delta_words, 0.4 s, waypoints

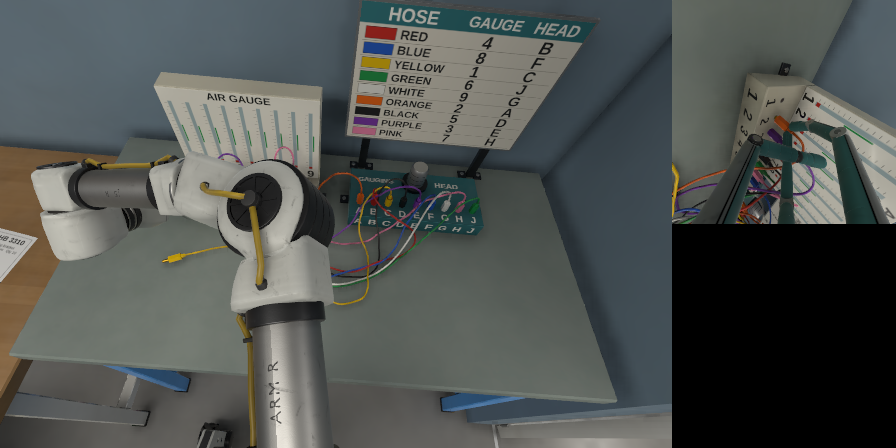R -272 619 488, 29 56 78, 19 -83 53, 41, tips 0 53 154, 7 12 201, -8 11 201. Base. Camera 692, 5 84 54, 100 -6 0

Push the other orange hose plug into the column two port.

R left 3 down 20 near 4 tipnear 1 tipleft 1 close 10t500500500i487491495m514491495 B500500500
